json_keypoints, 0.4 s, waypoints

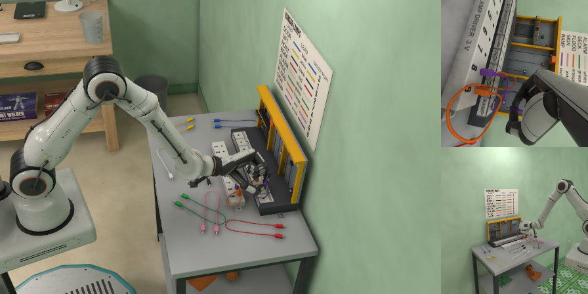R 759 -168 901, 56 -68 -47, 81 58 14, 0, tips 24 51 154, 27 79 157, 9 64 89, -14 61 79, -31 59 72. Base. Camera 66 -1074 2033, 37 66 -65, 89 -45 4
{"arm": {"points": [691.5, -86.2, 956.8, 751.2, -173.6, 899.4, 767.3, -162.1, 902.2], "thumb": [24.5, 50.9, 154.4], "index": [26.7, 78.8, 157.3], "middle": [9.4, 64.1, 88.7], "ring": [-14.1, 61.1, 79.4], "little": [-31.1, 59.2, 72.1]}, "base": [0.0, 0.0, 0.000]}

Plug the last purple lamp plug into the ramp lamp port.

{"arm": {"points": [689.8, -74.6, 934.7, 748.3, -160.7, 874.3, 764.7, -149.1, 877.0], "thumb": [24.6, 58.0, 152.1], "index": [27.9, 70.9, 153.2], "middle": [9.4, 64.2, 88.8], "ring": [-14.7, 61.3, 79.3], "little": [-30.4, 58.9, 72.6]}, "base": [-0.1, 0.1, 0.000]}
